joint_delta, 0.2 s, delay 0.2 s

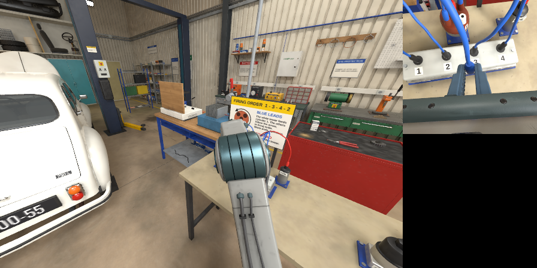R joints -23 26 -34 88 -19 49 54, 652 -118 231, 32 -50 -81, -77 -63 9, 14. Torso joints 431. Base. Camera 15 147 655, 90 -3 -43, -4 -100 0

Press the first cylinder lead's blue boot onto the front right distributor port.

R582632477363519453575486 B500500500
